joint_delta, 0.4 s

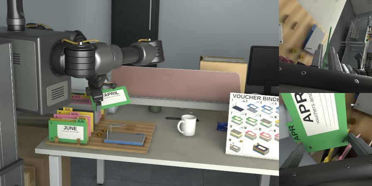R joints 90 20 -106 118 -51 -44 39, 533 -29 957, 56 38 -74, -47 -59 -66, 104. L joints 93 5 -108 44 -41 55 -70, 666 -29 1041, -15 -75 -64, -64 -42 65, 14. Torso joints 766. Base. Camera -981 -973 1489, 87 41 -27, 43 -90 3

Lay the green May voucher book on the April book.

R527469505425385660652491 L544543386527532495377500 B500500500
